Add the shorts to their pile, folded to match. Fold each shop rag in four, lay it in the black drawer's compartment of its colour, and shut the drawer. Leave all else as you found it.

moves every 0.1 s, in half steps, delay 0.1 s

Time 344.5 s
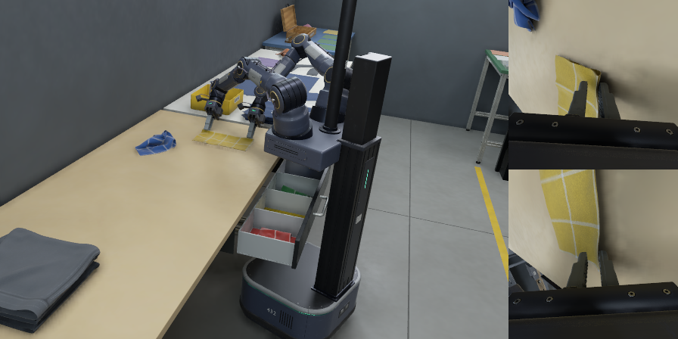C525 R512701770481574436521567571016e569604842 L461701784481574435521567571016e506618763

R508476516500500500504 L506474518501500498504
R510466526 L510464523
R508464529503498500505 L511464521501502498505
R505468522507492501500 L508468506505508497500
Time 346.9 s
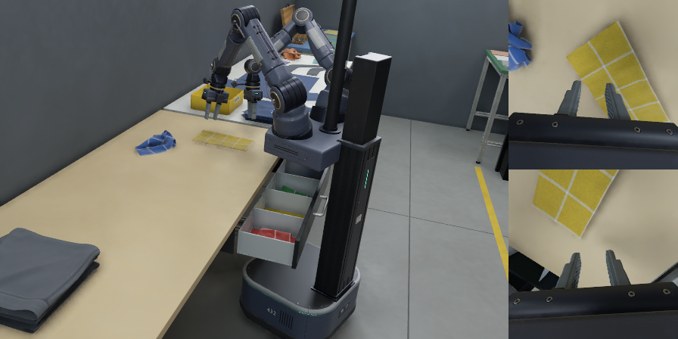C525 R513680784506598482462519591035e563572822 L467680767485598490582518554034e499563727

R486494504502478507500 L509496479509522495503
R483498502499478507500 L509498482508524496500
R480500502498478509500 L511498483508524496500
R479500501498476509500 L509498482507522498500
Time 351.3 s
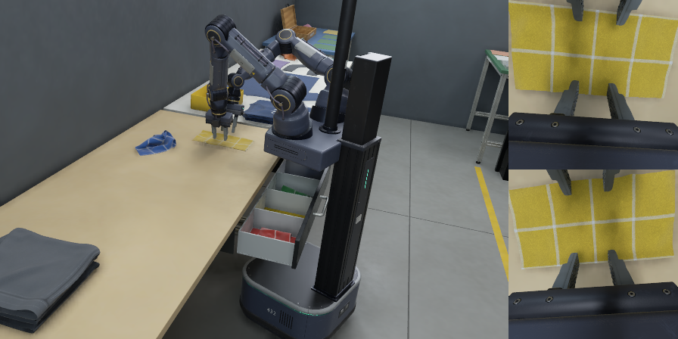C525 R486698776493597475404500528041e547598825 L480698754508597524596500471040e478572702

R499526494 L503526502
R501512498
hold
hold
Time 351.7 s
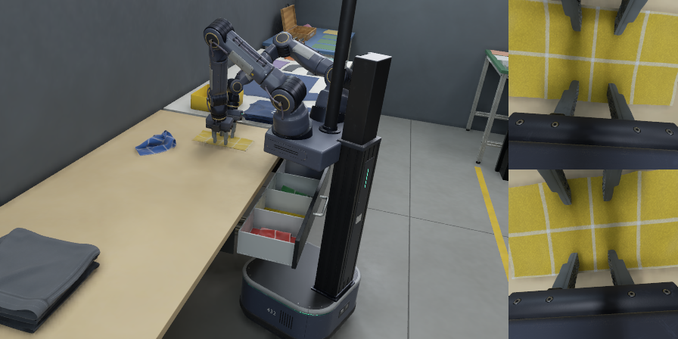C525 R486703775493597475404500528041e545601824 L480703755507597525596500471040e476576706

R503498500
L501500498
R501500498 L503502500
R501504498 L502504501
R501504498
R501504498 L502504501
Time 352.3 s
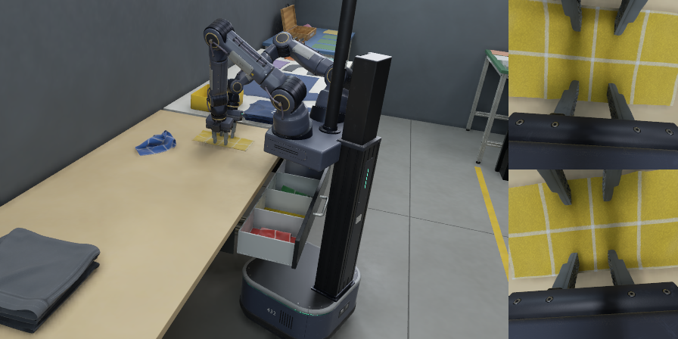C525 R486703775493597475404500528041e544602823 L480703755507597525596500471040e476576707

R501504498
R501504498
L502502501501500498500
hold
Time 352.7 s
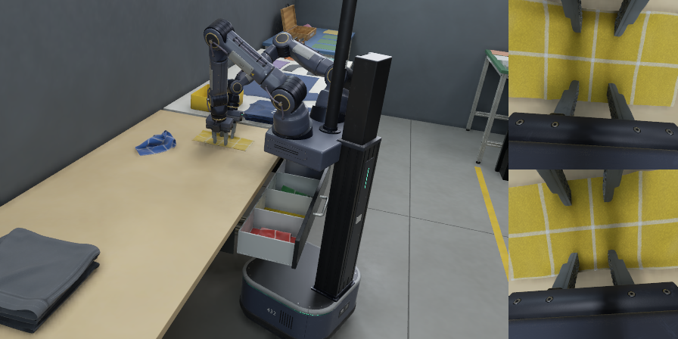C525 R486704774493597475404500528041e544602823 L480704755507597524596500471040e476576707

hold
hold
R503504500500500500494 L501504498500500500496
hold
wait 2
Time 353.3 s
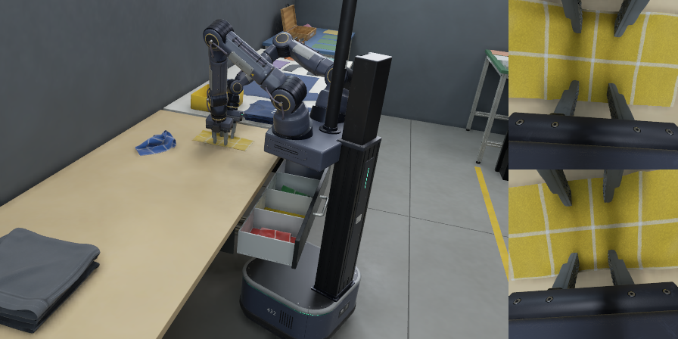C525 R486704774493597475404500528041e544602823 L480704755508597525596500471040e476576706

hold
hold
hold
hold
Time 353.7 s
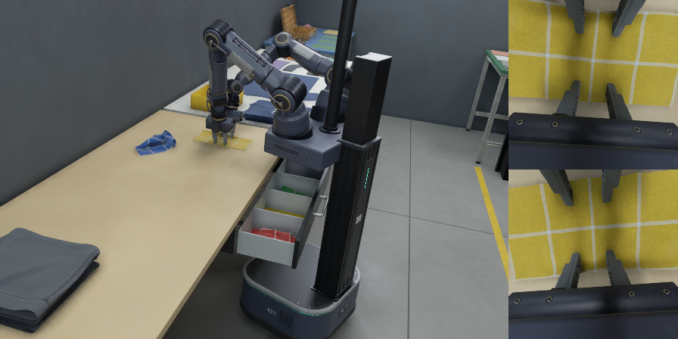C525 R486704774493597475404500528035e544602823 L480704755508596525596500471037e476576706

R501504498500500500496 L503502500500500500495
hold
L501504498
R503504500
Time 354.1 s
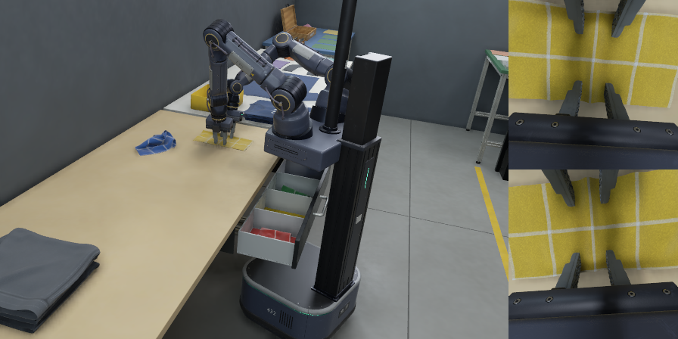C525 R486704774493597475404500528035e544602823 L480703755508596525596500471032e476576706

hold
hold
R503504500500500500495 L503504500500500500495
hold
hold
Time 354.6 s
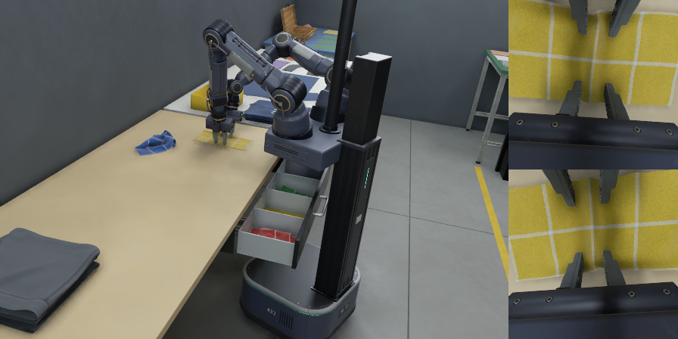C525 R486704774493597475404500528027e544602823 L480704755508596525596500471032e476576706

hold
hold
R503506500
R503504500500500500494 L501504498500500500495
hold
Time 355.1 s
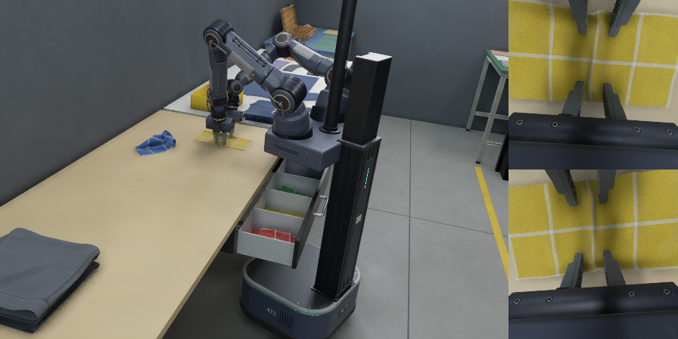C525 R486704774493597475404500528027e544602823 L480704755508596525596500471027e476576706

hold
hold
hold
hold
